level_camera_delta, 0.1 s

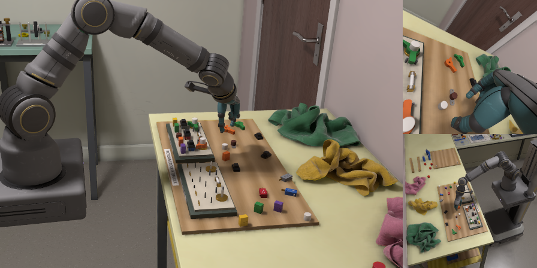R 96 586 1308, 0 100 -1, 57 1 82, 25, tips 13 12 104, 13 63 105, 5 37 62. Base. Camera 676, 2 43 90, 100 -4 0

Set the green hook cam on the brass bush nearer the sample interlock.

R520500562501499500492t500504499i500494499m500500499 B500500500
